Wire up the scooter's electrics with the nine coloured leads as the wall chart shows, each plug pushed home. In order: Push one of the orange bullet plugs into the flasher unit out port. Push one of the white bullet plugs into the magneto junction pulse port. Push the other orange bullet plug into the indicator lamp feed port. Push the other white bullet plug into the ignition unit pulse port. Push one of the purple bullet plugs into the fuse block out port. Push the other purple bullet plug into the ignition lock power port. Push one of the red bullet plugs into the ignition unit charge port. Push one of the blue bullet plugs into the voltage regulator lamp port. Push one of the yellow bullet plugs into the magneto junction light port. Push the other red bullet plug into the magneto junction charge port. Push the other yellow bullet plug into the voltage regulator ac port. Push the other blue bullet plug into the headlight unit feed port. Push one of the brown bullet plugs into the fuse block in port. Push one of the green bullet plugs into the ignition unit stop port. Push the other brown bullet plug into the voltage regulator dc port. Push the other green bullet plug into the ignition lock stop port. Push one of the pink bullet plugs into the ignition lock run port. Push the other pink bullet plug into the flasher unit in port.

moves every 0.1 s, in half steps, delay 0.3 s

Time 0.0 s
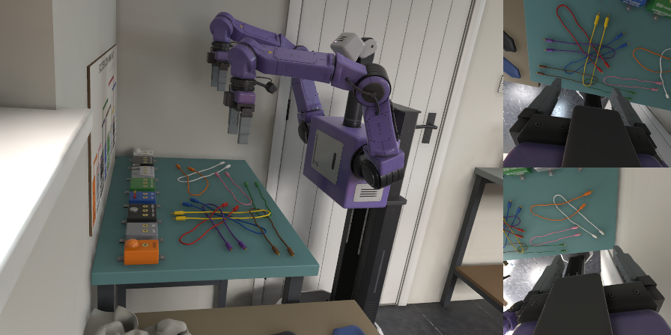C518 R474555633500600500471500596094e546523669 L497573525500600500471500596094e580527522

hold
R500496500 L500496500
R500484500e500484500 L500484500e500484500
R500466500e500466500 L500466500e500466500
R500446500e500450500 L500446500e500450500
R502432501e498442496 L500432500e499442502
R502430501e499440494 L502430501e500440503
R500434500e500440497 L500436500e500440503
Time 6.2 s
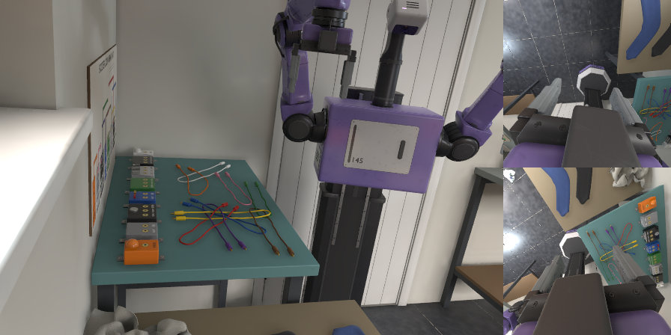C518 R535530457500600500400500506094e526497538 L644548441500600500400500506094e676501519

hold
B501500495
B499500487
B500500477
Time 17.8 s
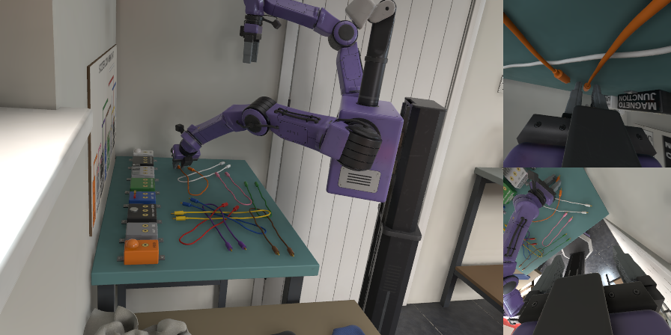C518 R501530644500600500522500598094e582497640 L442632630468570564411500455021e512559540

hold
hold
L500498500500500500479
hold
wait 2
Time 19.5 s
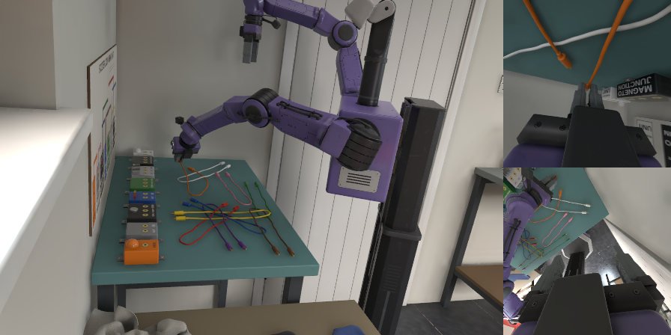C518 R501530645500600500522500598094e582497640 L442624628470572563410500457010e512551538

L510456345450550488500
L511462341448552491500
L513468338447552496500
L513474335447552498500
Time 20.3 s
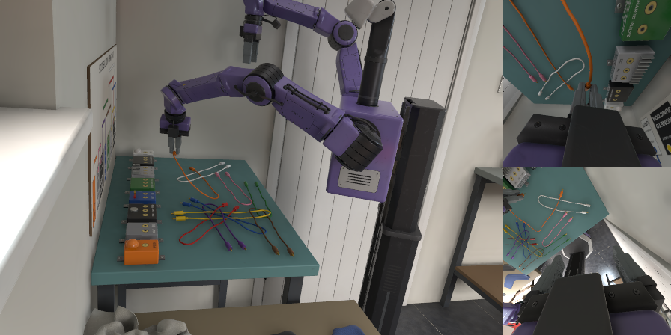C518 R501530645500600500522500598094e582497640 L445606587499595531400498503010e511533522

L510494333451550517500
L508494334452550518500
L510494335454550522500e548434451
L510494335455550523500e552436449
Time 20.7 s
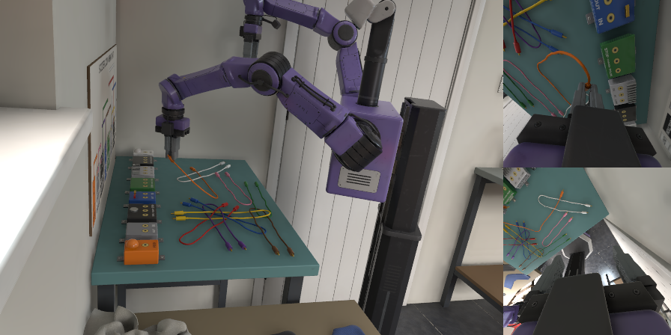C518 R501530645500600500522500598094e582497640 L446604562500600504405499530010e514525515

L509494337457550527500e558436447
L507494339460548530500e563440451
L508494341464548532500e566444453
L506494343466548532500
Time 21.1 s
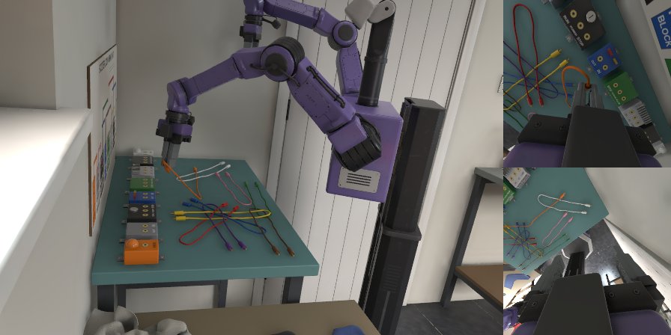C518 R501530645500600500522500598094e581497640 L448604536487597482416499554010e520515507

L507496346469548534500
L505502352472546534500e558462501
L503514366478538531500e539476529
L504524384483530525500e513492531
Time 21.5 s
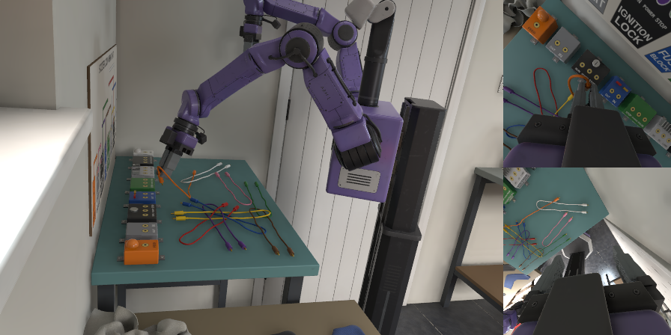C518 R501530645500600500522500598094e581497640 L448603512465588469433499574010e530506499

L500540408489524517500e489508494
L498556429492516509500e469522444
L495564452495510506500e458534412
L491562470e457538419
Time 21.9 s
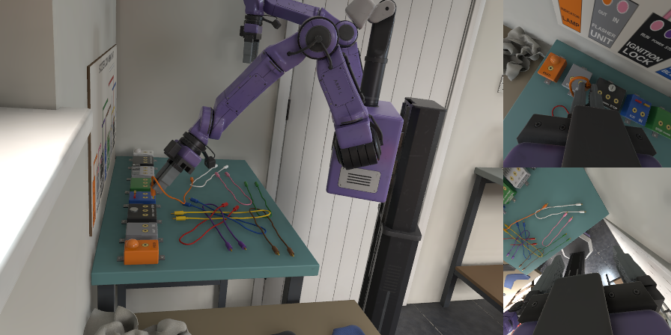C518 R501530644500600500522500598094e582497640 L448604490443576468451499587010e537502501

L491550485e463534444
L494536495e474526469
L497520500e485516483
Le492508491
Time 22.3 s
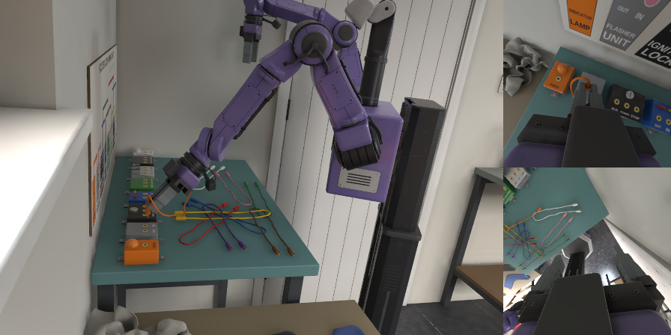C518 R501530644500600500522500598094e582497640 L448613481438572470457501590010e532506491

L498504499
hold
hold
hold
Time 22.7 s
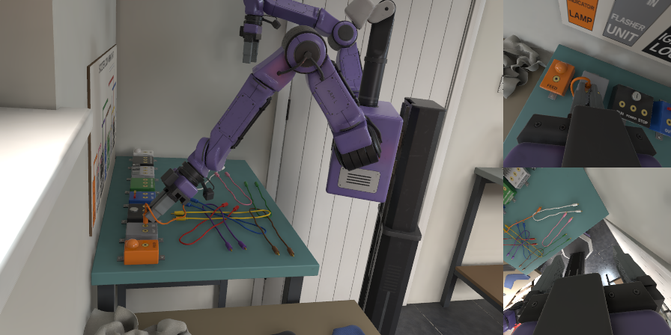C518 R501530645500600500522500598094e582497640 L447617480437572470457501590010e529509487

hold
hold
hold
hold
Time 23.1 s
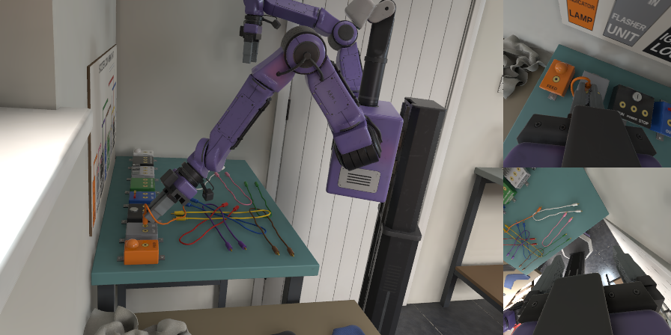C518 R501530644500600500522500598094e582497640 L447617480437572470457501590010e528509487

hold
hold
hold
hold
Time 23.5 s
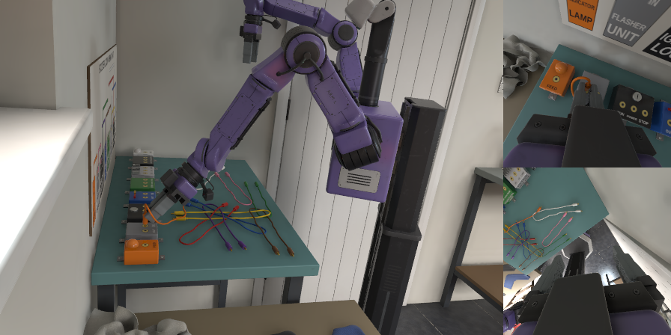C518 R501530644500600500522500598094e582497640 L447617480437572470457501590010e528509487

hold
hold
hold
hold
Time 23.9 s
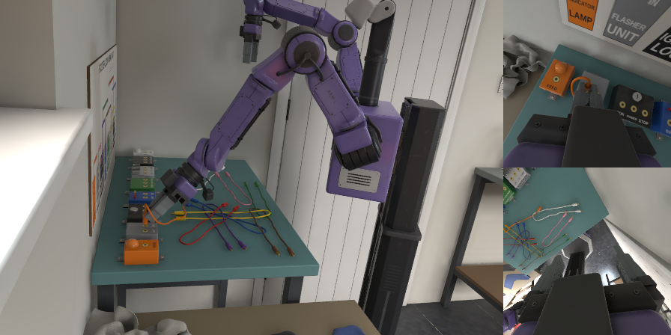C518 R501530644500600500522500598094e582497640 L447617480437572470457501590010e528509487

hold
hold
hold
hold
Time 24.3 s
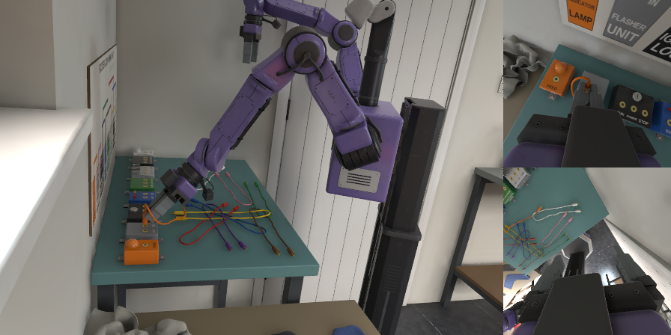C518 R501530644500600500522500598094e582497640 L447617480437572470457501590010e528509487

hold
hold
hold
hold
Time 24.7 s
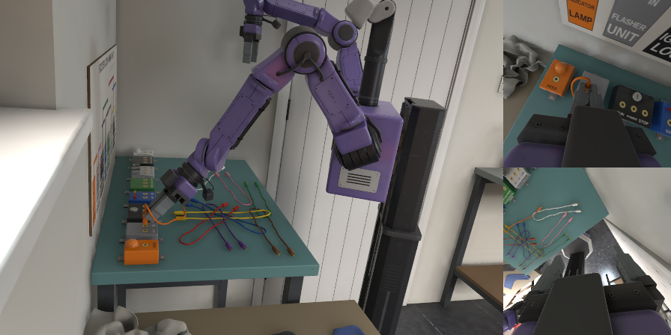C518 R501530644500600500522500598094e582497640 L447617480437572470457501590010e528509487

hold
L502504501503500497500
L503508503504500495500
L503514503
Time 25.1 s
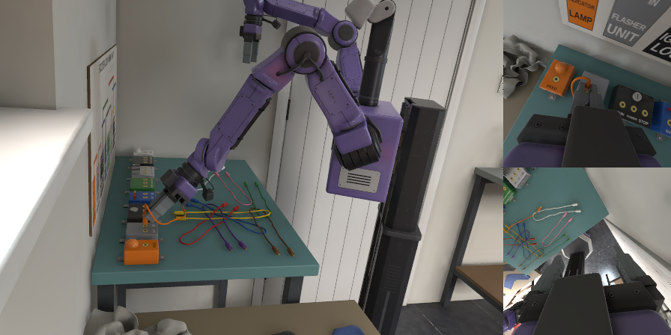C518 R501530644500600500522500598094e582497640 L447617480437572470457501590010e528509487

L502516501
L500518500
L500518500
hold
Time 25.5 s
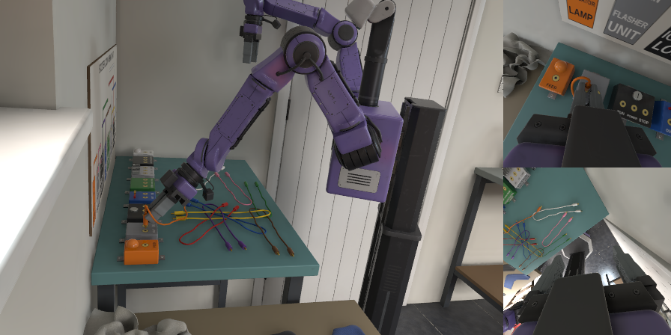C518 R501530644500600500522500598094e582497640 L447618480438573471457500590010e528509487

hold
L500508500
hold
hold
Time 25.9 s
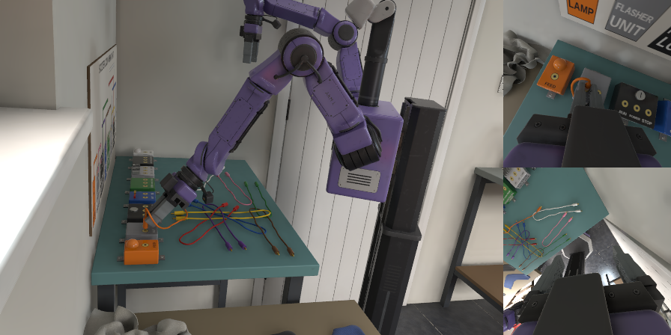C518 R501530645500600500522500598094e582497640 L447621480438573471457500590010e526511486

hold
hold
L500506500
L500512500
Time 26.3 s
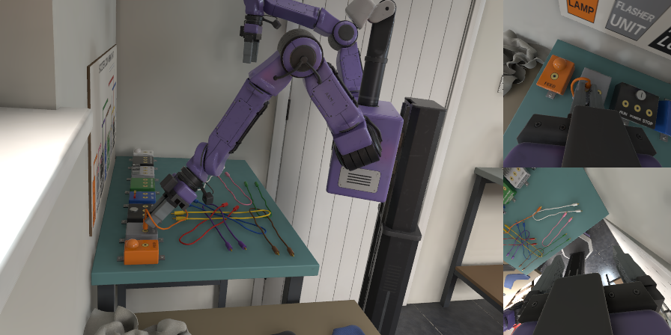C518 R501530645500600500522500598094e582497640 L447621480438573471457500590010e526511486

L500518500
L500526500
L500532500
L500532500
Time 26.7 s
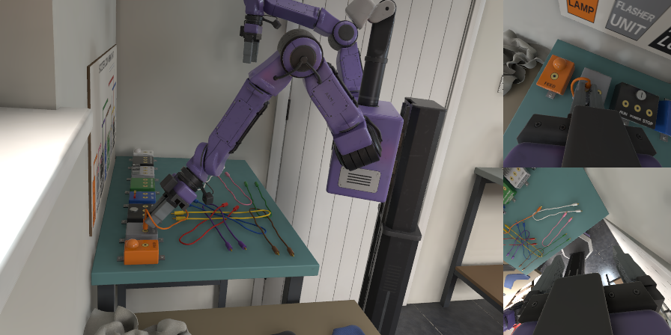C518 R501530645500600500522500598094e582497640 L447621480438573471457500590010e526511486

hold
hold
hold
hold
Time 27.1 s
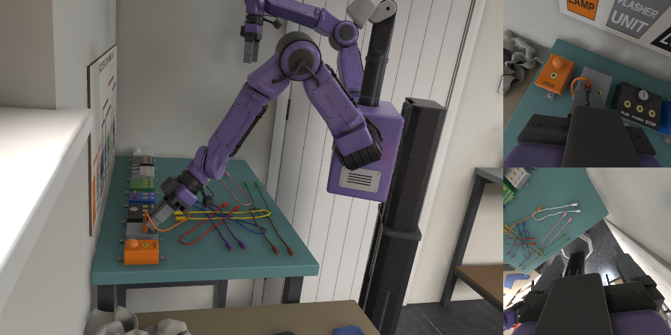C518 R501530645500600500522500598094e582497640 L447623480437572470457500590010e525513484

hold
hold
hold
hold
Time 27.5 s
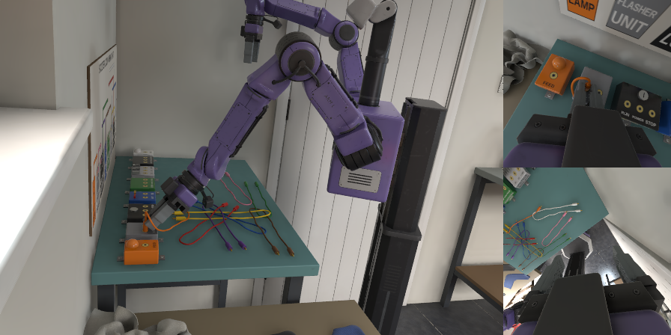C518 R502530645500600500522500598094e582497640 L447623480437571470457500590010e525513484

hold
hold
hold
hold
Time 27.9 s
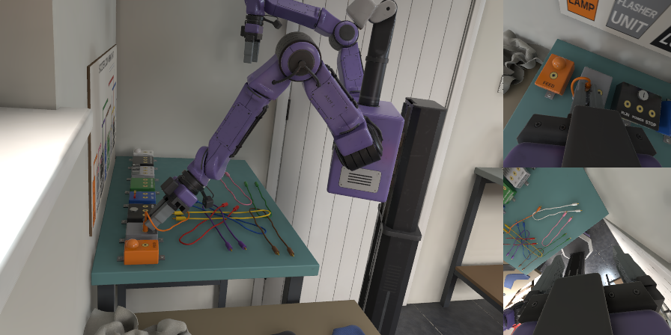C518 R502530645500600500522500598094e582497640 L447623480437571470457500590010e525513484

hold
hold
hold
hold
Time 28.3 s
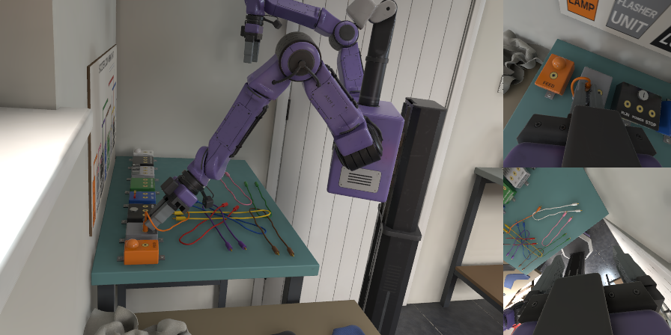C518 R502530645500600500522500598094e582497640 L447623480437571470457500590010e525513484

hold
hold
hold
hold
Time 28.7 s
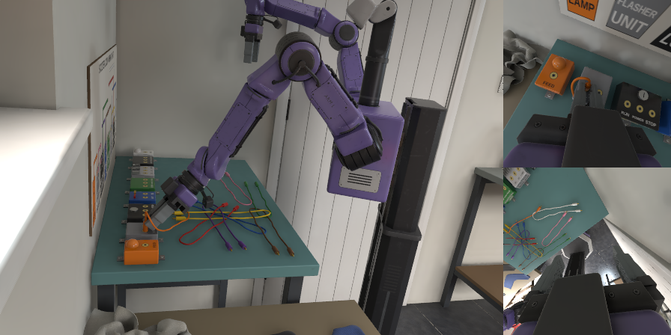C518 R502530645500600500522500598094e582497640 L447623480437571470457500590010e525513484

hold
hold
hold
hold
